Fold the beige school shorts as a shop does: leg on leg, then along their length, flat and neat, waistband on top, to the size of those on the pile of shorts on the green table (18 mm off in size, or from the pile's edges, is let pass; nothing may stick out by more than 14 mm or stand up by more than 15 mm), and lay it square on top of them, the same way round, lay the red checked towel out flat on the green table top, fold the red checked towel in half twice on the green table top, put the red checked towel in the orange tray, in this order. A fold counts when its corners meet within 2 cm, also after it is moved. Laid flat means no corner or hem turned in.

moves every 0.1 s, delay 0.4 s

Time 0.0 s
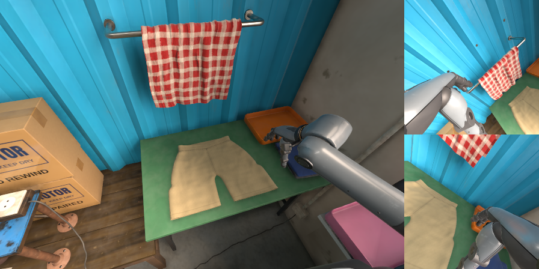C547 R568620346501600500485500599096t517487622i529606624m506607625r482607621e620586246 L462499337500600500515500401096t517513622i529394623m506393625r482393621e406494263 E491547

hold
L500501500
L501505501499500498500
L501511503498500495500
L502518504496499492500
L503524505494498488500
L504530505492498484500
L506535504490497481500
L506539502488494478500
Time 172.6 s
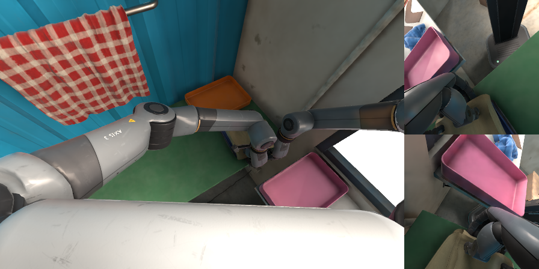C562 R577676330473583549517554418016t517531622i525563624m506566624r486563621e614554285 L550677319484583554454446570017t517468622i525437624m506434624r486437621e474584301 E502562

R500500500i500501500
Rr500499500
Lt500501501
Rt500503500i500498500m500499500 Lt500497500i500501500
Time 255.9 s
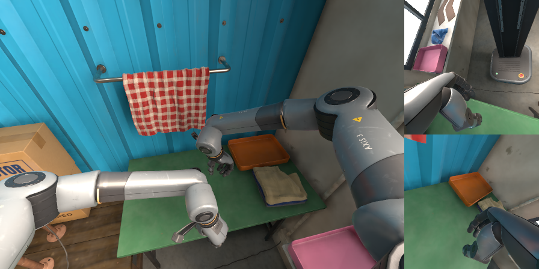C542 R517649359477597489585526546029t517524623i526570624m506570625r485570621e572549320 L502657301467588534422454542039t517481623i526425624m506425624r485425621e419577289 E488542

R520500497501512501500
R522499497501512501500
R522499497501513500500
R523500496501514500500
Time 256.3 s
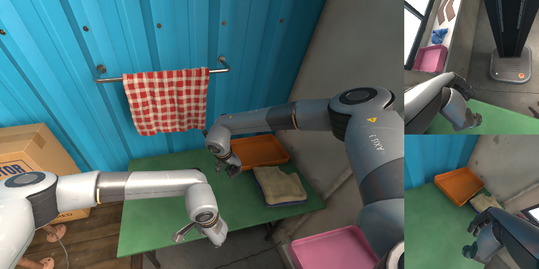C542 R524648359474596493591527532030t517524623i526570624m506570625r485570621e578548318 L502657301467588534422454542039t517481623i526425624m506425624r485425621e419577289 E488542

R523501496501514501500
R523501497501515501500
R523501497501515501500
R524502496501515501500
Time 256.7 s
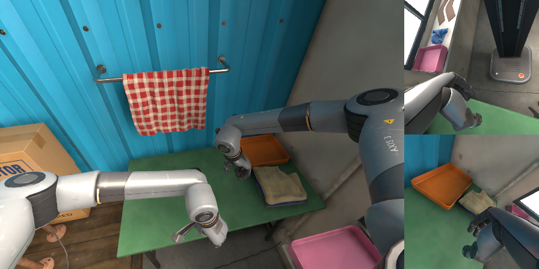C542 R534648358473596500595527514030t517524623i526570624m506570625r485570621e584548315 L502657301467588534422454542039t517481623i526425624m506425624r485425621e419577289 E488542

R523503495501516501500
R523503496501516501500
R523503496501516501500
R523503495501516501500
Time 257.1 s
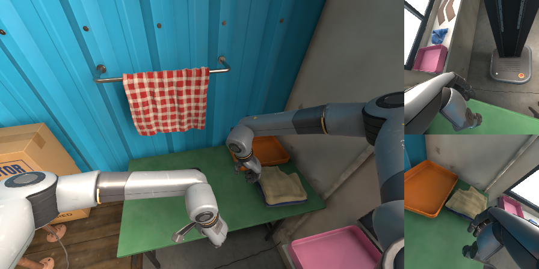C542 R544649356472596508595529493030t517524623i526570624m506570625r485570621e591547311 L502657301467588534422454542039t517481623i526425624m506425624r485425621e419577289 E488542

R522504496501516501500
R522505496501516501500
R521505496501516500500
R521506495501517500500
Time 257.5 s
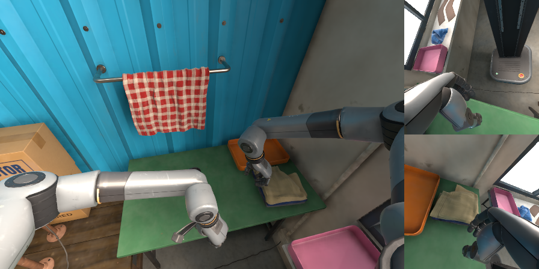C542 R555650355473595517590531470030t517524623i526570624m506570625r485570621e597547307 L502657301467588534422454542039t517481623i526425624m506425624r485425621e419577289 E488542

R520506495502517501500
R519506496502516501500
R518507496501515501500e505500495
R518507496501515501500e505501495
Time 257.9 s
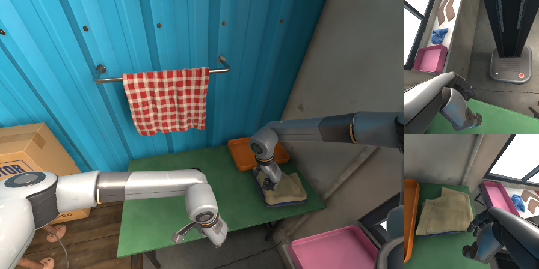C542 R565652353477594525580533449030t517524623i526570624m506570625r485570621e601548304 L502657301467588534422454542039t517481623i526425624m506425624r485425621e419577289 E488542

R517507496501515501500e505502495
R516508496501515501500
R515508496501514501500
R515508496501514501500
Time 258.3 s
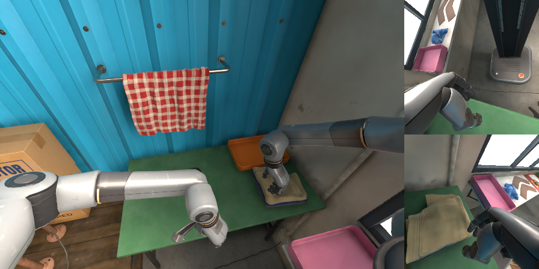C542 R573655352483593532564535432030t517524623i526570624m506570625r485570621e604548300 L502657302467588534422454542039t517481623i526425624m506425624r485425621e419577289 E488542

R514508497501514501500
R513508497501513501500
R511507497501512500500
R511507496501511500500
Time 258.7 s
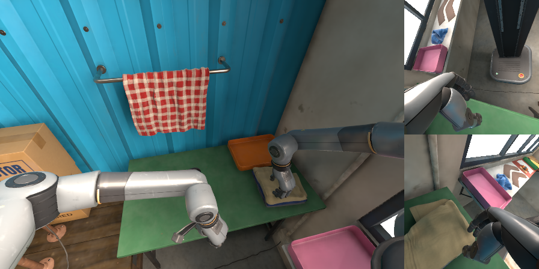C542 R581659350489592537547537420030t517524623i526570624m506570625r485570621e607550298 L502657301467588534422454542039t517481623i526425624m506425624r485425621e419578289 E488542

R510507497501511501500
R509507497501510501500
R508507497501509500500
R507507498501508500500
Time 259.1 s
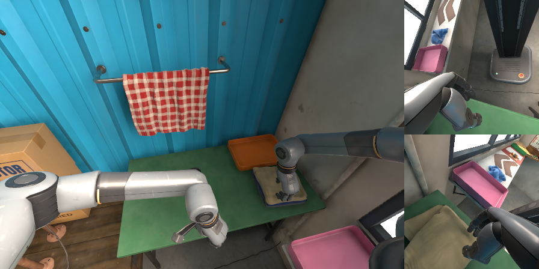C542 R587663349496592539530539413030t517524623i526570624m506570625r485570621e608551296 L502657301467588534422454542039t517481623i526425624m506425624r485425621e419578289 E488542

R506506498500507501500
R504503499500504501500
hold
hold
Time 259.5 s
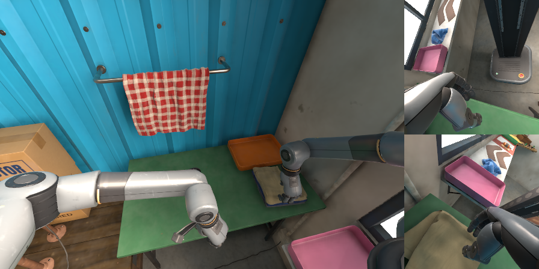C542 R591666348501591541516541410030t517524623i526570624m506570625r485570621e609553295 L502657301467588534422454542039t517481623i526425624m506425624r485425621e419578289 E488542

hold
R499503500
R499506500
R499509500
R500511500
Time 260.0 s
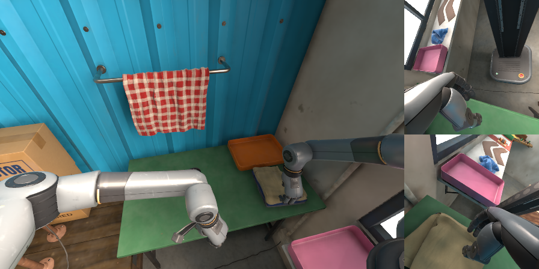C542 R592667347502591541511541409030t517524623i526570624m506570625r485570621e610554294 L502657301467588534422454542039t517481623i526425624m506425624r485425621e419578289 E488542

R500511500
R499511500
R499511500
R499511500
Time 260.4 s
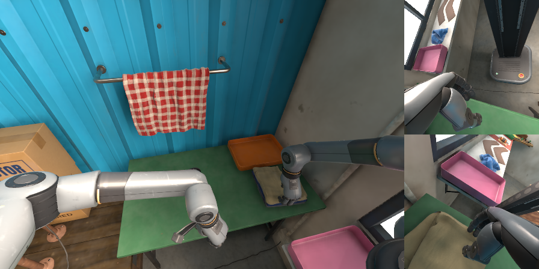C542 R592670347502591541511541409030t517524623i526570624m506570625r485570621e609555295 L502657301467588534422454542039t517481623i526425624m506425624r485425621e419578289 E488542

R499509501
R499508500
hold
hold
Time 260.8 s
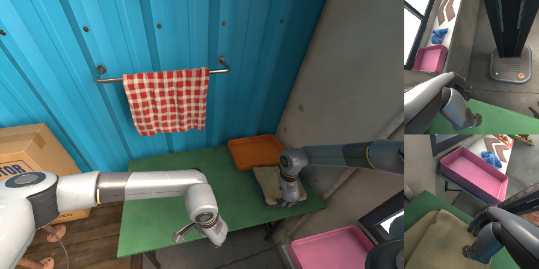C542 R592675348502591541511541409030t517524623i526570624m506570625r485570621e607559297 L502657301467588534422454542039t517481623i526425624m506425624r485425621e419578289 E488542

Ri500500501
hold
R500501501
hold
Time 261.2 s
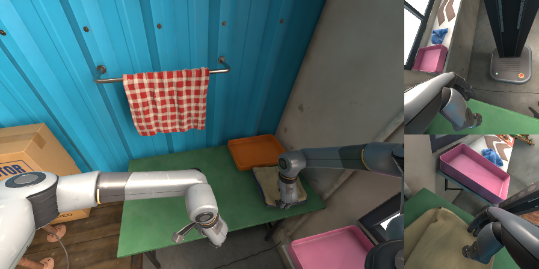C542 R592678348502591541511541409030t517524623i526570624m506570624r485570621e606561297 L502657302467588534422454542039t517481623i526425624m506425624r485425621e419578289 E488542

hold
R500493500
R501486500
R504482500
R509482501
R518486503
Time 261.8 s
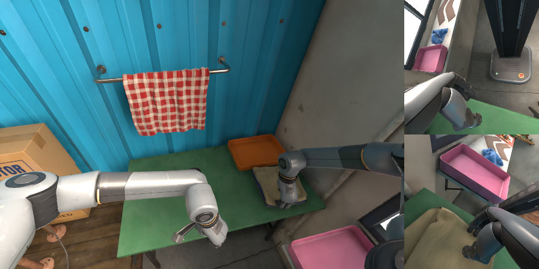C542 R592678348502591541511541409030t517524623i526570625m506570624r485570621e606561298 L502657302467588534422454542039t517481623i526425624m506425624r485425621e419578289 E488542

R524493503
R521502502500501500500
R515508501
R507513500
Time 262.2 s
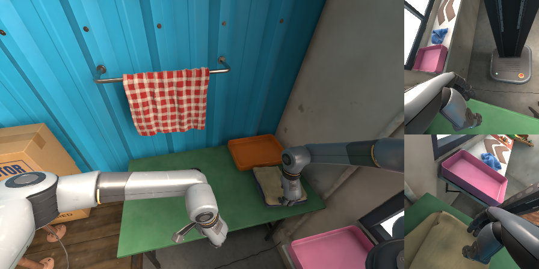C542 R594671348502591541511541409030t517524623i526570625m506570624r485570621e609556295 L502657301467588534422454542039t517481623i526425624m506425624r485425621e419578289 E488542

R503515500e495509506
R500514500e494508507
R499510501
R500507500
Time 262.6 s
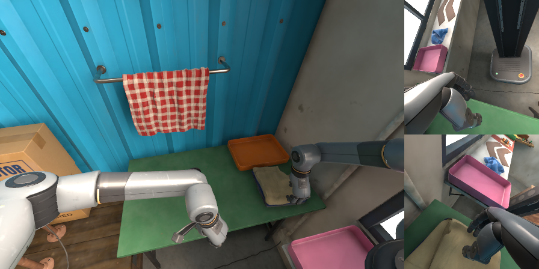C542 R602671349502591541510541409030t517524623i526570625m506570624r485570621e610557293 L502657301467588534422454542039t517481623i526425624m506425624r485425621e419578289 E488542

R500505499i500500499
hold
R500501500
hold
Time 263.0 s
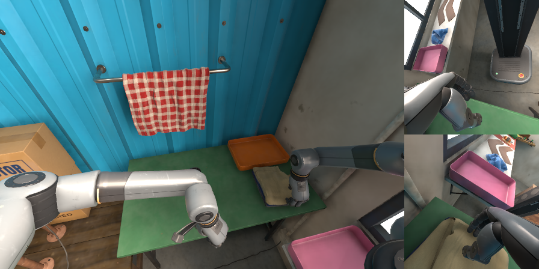C542 R603676349502591541510541409030t517524623i526570625m506570624r485570621e608560295 L502657302467588534422454542039t517481623i526425624m506425624r485425621e419577289 E488542

Ri500502500
Ri500502501
hold
R500500500m500501501
R500494500
R501487500
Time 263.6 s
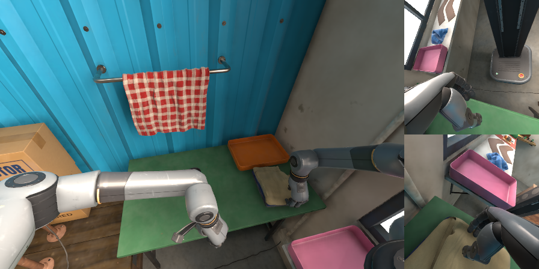C542 R603677349502591541510541409030t517524623i526570624m506570624r485570621e608561296 L502657301467588534422454542039t517481623i526425624m506425624r485425621e419577289 E488542

R505482501
R509481501i500499500
R516486502m500500499
R521493503
R519502502
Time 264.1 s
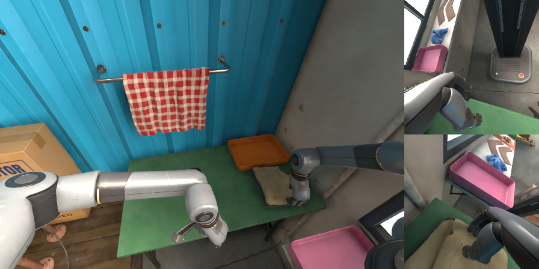C542 R604674349503591541510541409030t517524623i526571625m506571625r485570621e609559295 L502657301467588534422454542039t517481623i526425624m506425624r485425621e419577289 E488542

R513508501
R507513501
R502516500
R500514499
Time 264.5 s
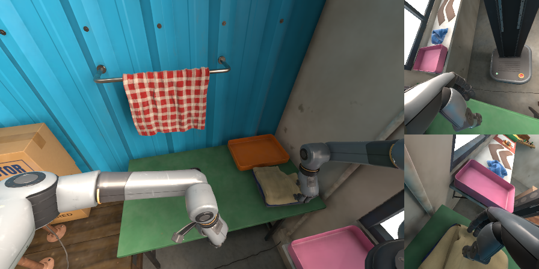C542 R611669350502591541510541409030t517524623i526570625m506570624r485570621e611555292 L502657302467588534422454542039t517481623i526425624m506425624r485425621e419577289 E488542

R500510500
R501507500
R499505500
Rm500500501
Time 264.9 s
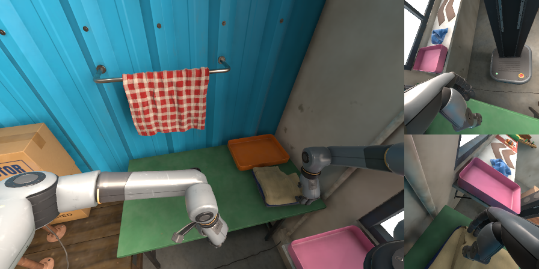C542 R613675350502591541510541409030t517524623i526570625m506570624r485570621e610559293 L502657301467588534422454542039t517481623i526425624m506425624r485425621e419577289 E488542

hold
Ri500501500
hold
hold
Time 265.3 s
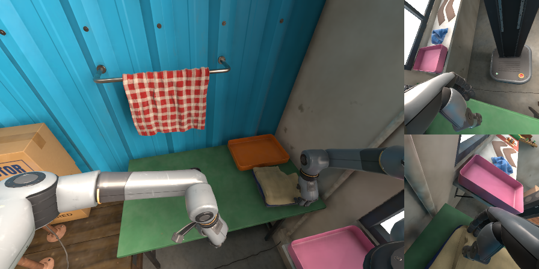C542 R614678350502591541510541409030t517524623i526570625m506570624r485570621e609562294 L502657302467588534422454542039t517481623i526425624m506425624r485425621e419577289 E488542

R500494500
R500488500
R500485500
R500485500
R498483500501500500500
R496480499
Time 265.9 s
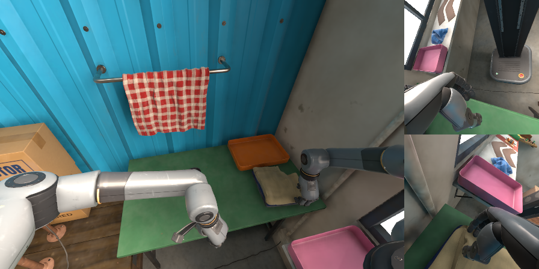C542 R614676350503591541510541409030t517524623i526570625m506570625r485570621e610561294 L502657301467588534422454542039t517481623i526425624m506425624r485425621e419577289 E488542

R493477498502500500500
R489475498502500501500
R483474497502500501500
R478475496503500500500
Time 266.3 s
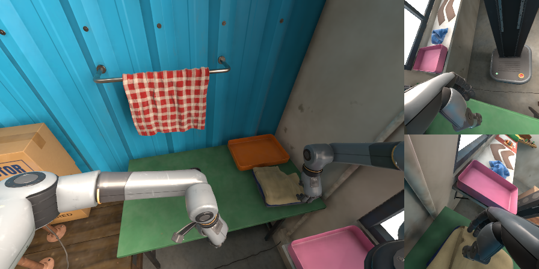C542 R613669350503591542511542410030t517524623i526570625m506570625r485570621e612556292 L502657301467588534422454542039t517481623i526425624m506425624r485425621e419577289 E488542

R474477495503500500500
R470479495502500500500
R467483495502500500500
R466487494502500501500
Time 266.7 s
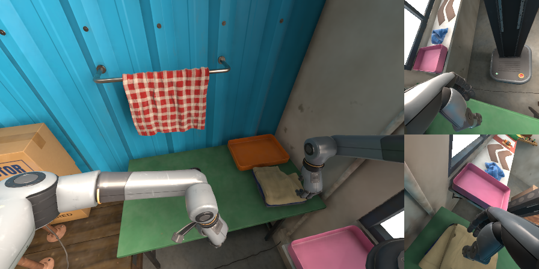C542 R607658349502589545510545411030t517524623i526570625m506570625r485570621e614549287 L502657302467588534422454542039t517481623i526425624m506425624r485425621e419577289 E488542

R468490494502500501500
R473492495e497495504
R484496497
R494499499500500500500
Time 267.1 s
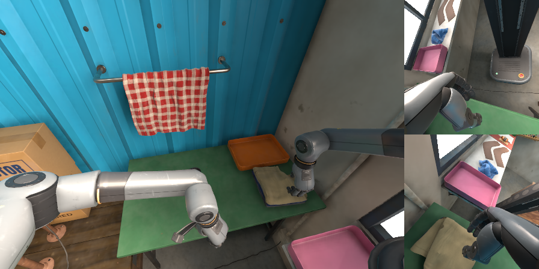C542 R593649347502587549510549413030t517524623i526570625m506570625r485570621e616543285 L502657302467588534422454542039t517481623i526425624m506425624r485425621e419577289 E488542

hold
hold
R501500500
hold
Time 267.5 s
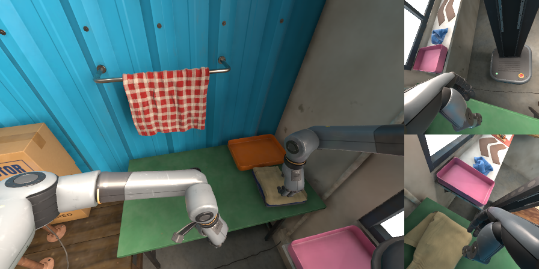C542 R584646345502586550510550414030t517524623i526570625m506570625r485570621e615541286 L502657301467588534422454542039t517481623i526425624m506425624r485425621e419577289 E488542

R501500500
hold
hold
hold
R500499500
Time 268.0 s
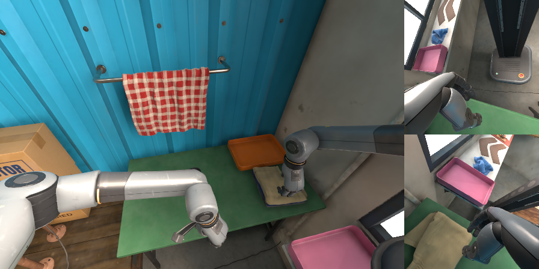C542 R584646345501586550510550414030t517524623i526570625m506570625r485570621e615541286 L502657301467588534422454542039t517481623i526425624m506425624r485425621e419577289 E488542

hold
Re501502498 Le499503501
Re501505496 L500499500e498505501
R500499500e502506495 Le498505501
Re502507495 Le498505502
Re502509494 Le498507502
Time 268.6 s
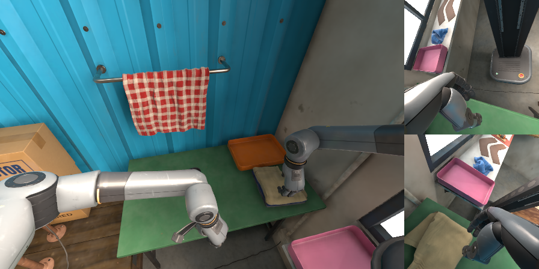C542 R584646345502586550510550414030t517524623i526570625m506570625r485570621e615541286 L502657301467588534422454542039t517481623i526425624m506425624r485425621e419577289 E488542

Re502510493 Le498508502
Re502511493 Le497509502
Re502512493 Le497510502
Re502513492 Le498510502
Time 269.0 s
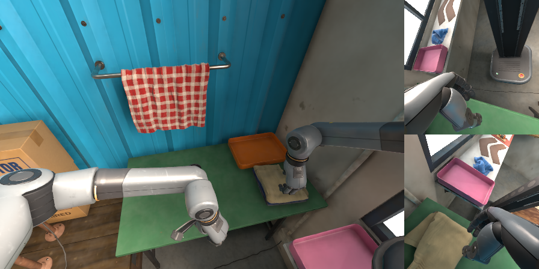C542 R584642345501586550510550414030t517524623i526570625m506570625r485570621e616539284 L502652302467588534422454542039t517481623i526425624m506425624r485425621e418575290 E488542

Re503515492 L500499500e498510502
Re502515493 Le498511501
Re502513493 Le498510502
Re501514493 Le498510502
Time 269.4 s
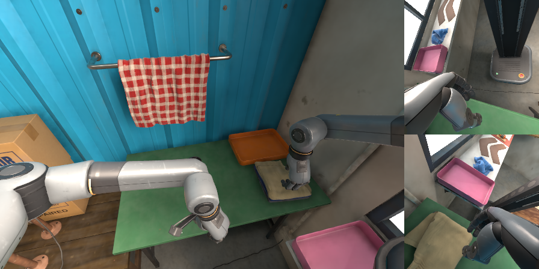C542 R584634345501586550510550414030t517524623i526570625m506570625r485570621e617536281 L502644301467588534422454542039t517481623i526425624m506425624r485425621e417571291 E488542

R500500501e502516493 Le498511502
Re502517494 L499500500e499511501
Re501515494 Le499510501
Re501515494 Le499511502
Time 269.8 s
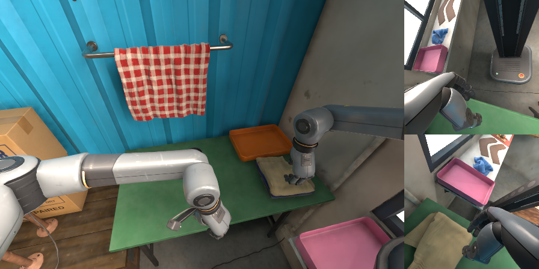C542 R584625345501586551510550414030t517524623i526570625m506570625r485570621e617534277 L502636302467588534422454542039t517481623i526425624m506425624r485425621e416567292 E488542

Re501517494 Le500511502
Re501517494 L500500500e500511502
Re501514496 Le500509501
R500501500e501511497 Le500507501
